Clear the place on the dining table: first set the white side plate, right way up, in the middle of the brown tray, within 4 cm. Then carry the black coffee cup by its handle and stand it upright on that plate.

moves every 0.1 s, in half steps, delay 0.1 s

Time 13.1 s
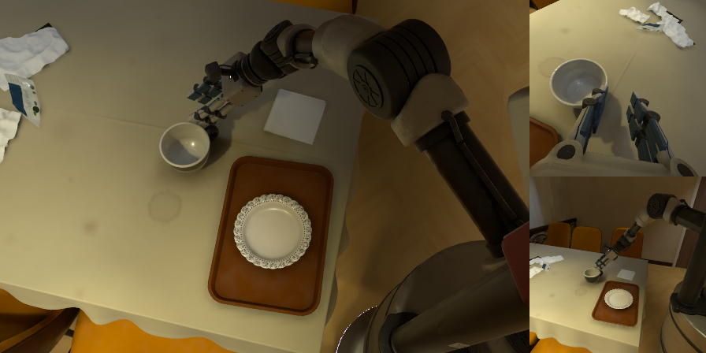C567 R462746392430572495493500600044e539644345

hold
hold
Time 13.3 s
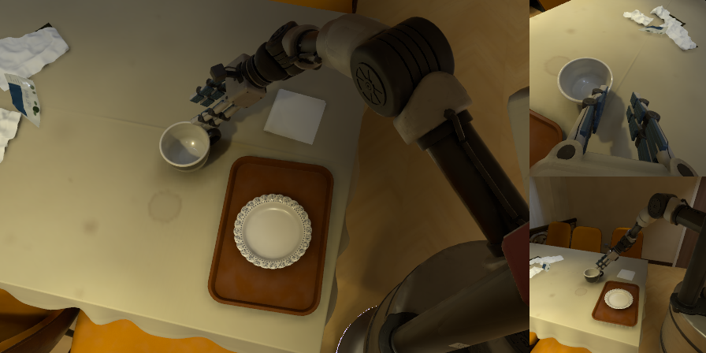C567 R463746391430571493490500600044e540644345

hold
R504486499502496502500
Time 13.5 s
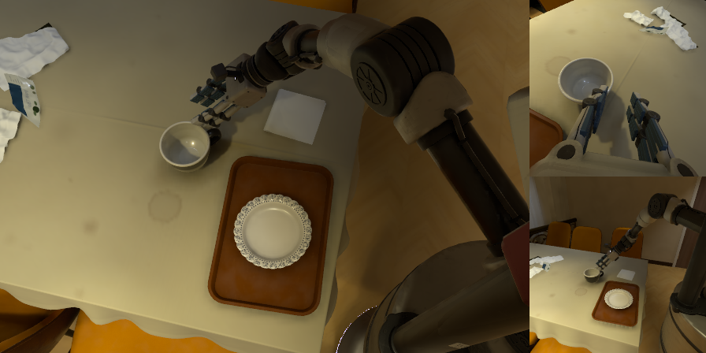C567 R463746391430571493490500600044e540644345

R510474498502490502500
R523474491500484500500
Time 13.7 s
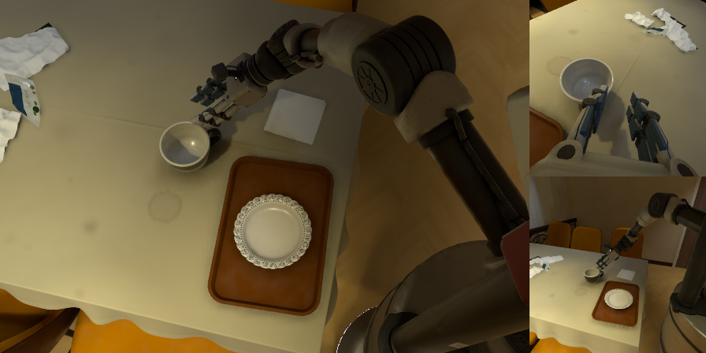C567 R464744391429570492488499599044e540643345

R535492483498476498500
R538516476498468498500
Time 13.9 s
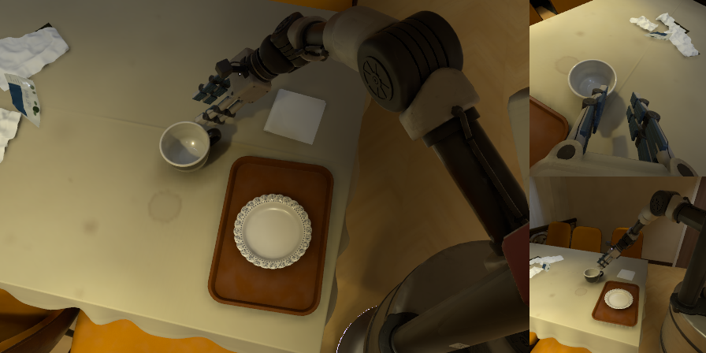C567 R466742390430570487482499598044e541641345

R535536473498466498500
R522544475498468500500
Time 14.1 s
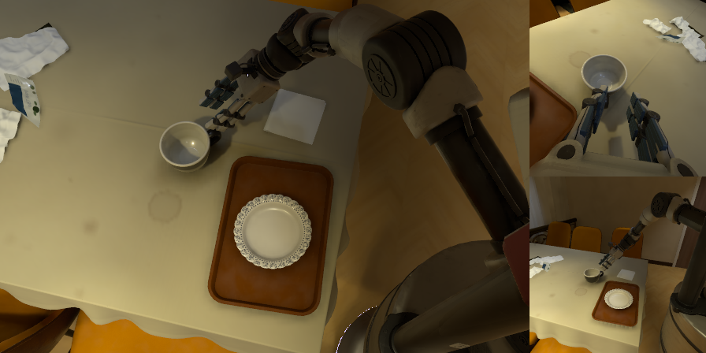C567 R470744387433571478470500595044e543643347

R509542482500472500500
R496536489502480500500
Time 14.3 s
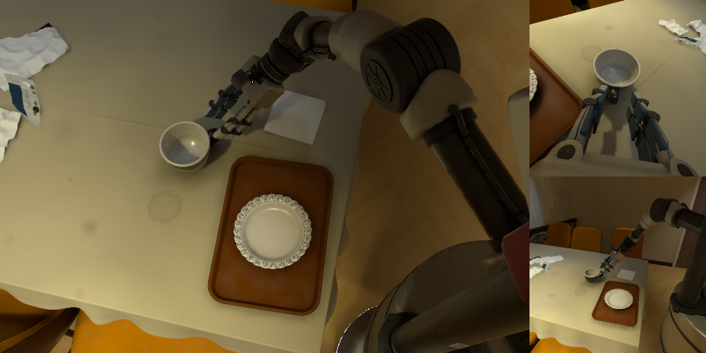C567 R472749385435570471459501591044e543648349

R488530490502490500460
R491520494500496500460
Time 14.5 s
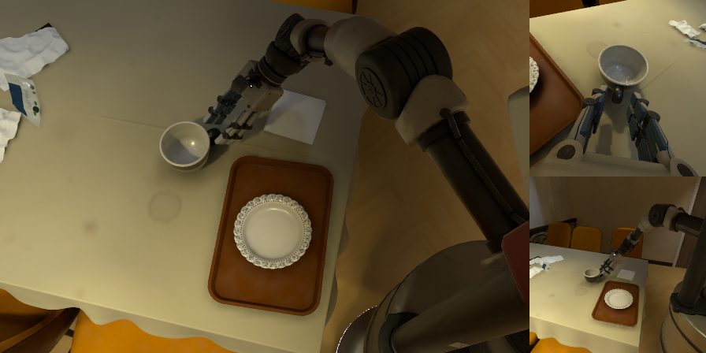C567 R472752383438571467453500588044e543653349

R497508496500500500460
R500500500500500502461
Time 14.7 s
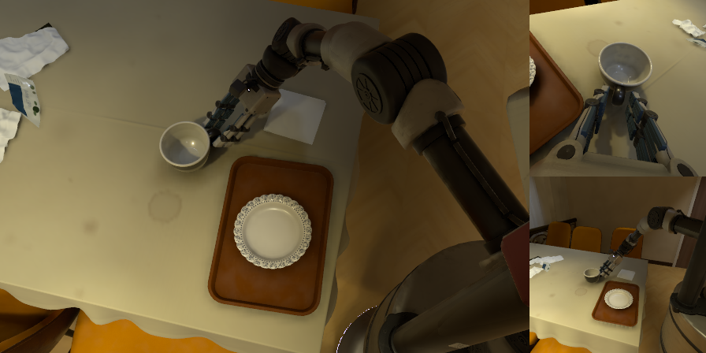C567 R471754383438571466452500588035e542656349

hold
hold
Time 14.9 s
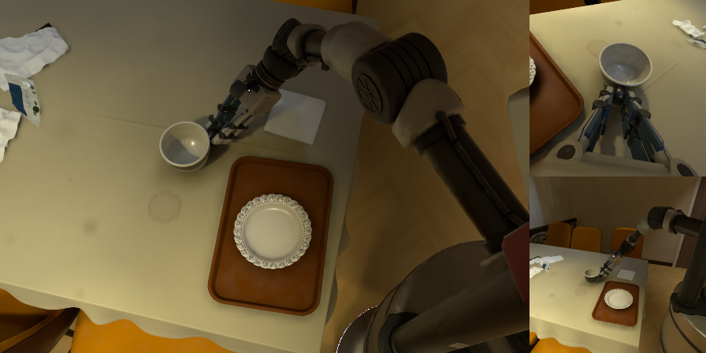C567 R471754383438571466452500588019e542656349

hold
hold
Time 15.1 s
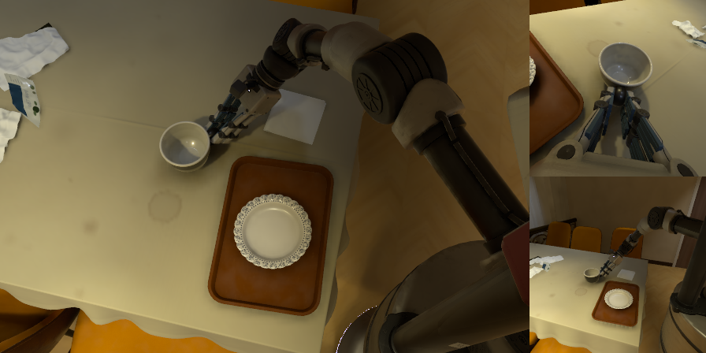C567 R471754383438571466452500588019e542656349

hold
R500496500
R500490500
